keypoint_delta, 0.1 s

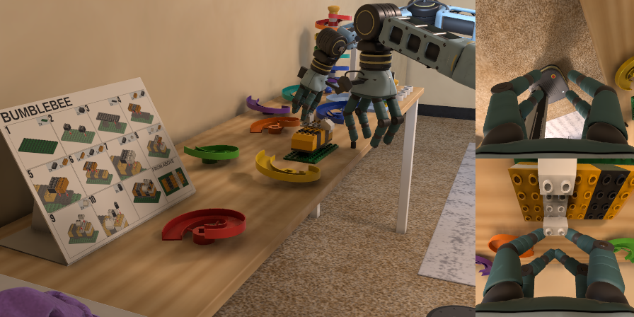R 186 381 1676, -34 93 16, -45 -1 -89, 24, tips 19 -19 130, 19 21 131, -19 4 130, -19 -4 130. L 263 302 1113, 1 100 0, -56 0 83, 37, tips 18 27 131, 19 -27 131, -19 -26 131, -19 26 131. Base. Camera 492, 0 30 95, 100 0 0

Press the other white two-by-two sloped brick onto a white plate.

R500507501493499486506499512t500530485i499452463m500461462r500539462 L500500500502500497497500504t500500500i500501500m500500500r500500500
